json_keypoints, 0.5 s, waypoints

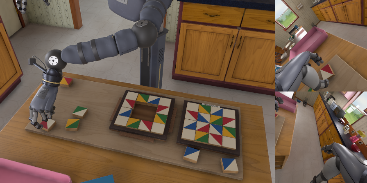R 485 -158 263, 0 0 -100, 100 0 0, 96, tips 15 -12 123, 21 106 124, 4 106 125, -13 107 122, -28 104 102. L 716 290 60, 0 0 -100, -93 -37 0, 54, tips 15 -12 124, 24 -81 125, 7 -81 126, -10 -40 66, -21 -39 60. Base. Camera 873 974 754, -49 -55 -68, -75 67 0
{"right": {"points": [484.6, -157.9, 383.0, 426.6, -157.8, 263.0, 542.6, -158.0, 262.9], "thumb": [14.9, -12.0, 123.1], "index": [21.1, 105.6, 124.2], "middle": [3.9, 106.3, 125.3], "ring": [-12.5, 106.7, 121.6], "little": [-28.2, 104.4, 102.2]}, "left": {"points": [715.4, 290.4, 179.7, 681.5, 276.4, 59.6, 750.1, 303.6, 59.8], "thumb": [14.9, -12.3, 124.4], "index": [23.9, -81.0, 125.4], "middle": [6.7, -81.1, 125.8], "ring": [-10.0, -40.1, 66.2], "little": [-21.0, -39.1, 59.8]}, "base": [0.0, 0.0, 0.000]}

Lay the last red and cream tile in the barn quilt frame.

{"right": {"points": [484.2, -157.5, 383.1, 426.2, -157.4, 263.2, 542.2, -157.6, 263.1]}, "left": {"points": [715.8, 290.1, 173.9, 682.3, 276.1, 53.6, 751.3, 303.7, 54.2], "index": [23.9, -81.2, 125.4], "middle": [6.8, -80.9, 125.7], "little": [-20.7, -39.1, 60.0]}, "base": [0.4, 0.0, 0.001]}
